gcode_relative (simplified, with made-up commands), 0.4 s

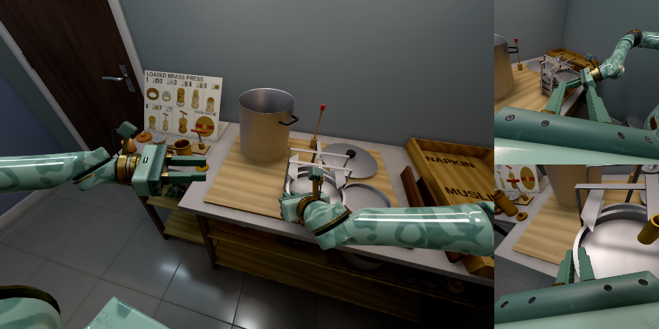R 509 49 959, 68 44 -59, 56 -83 2, 9. L 382 240 1113, 50 -86 -14, -87 -50 1, 36. Base. Camera 132 31 1412, 68 27 -68, 37 -93 0

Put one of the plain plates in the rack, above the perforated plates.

T1 G91 G1 X21.3 Y2.6 Z-3.8 A0.0 B0.0 C0.0 S0.0
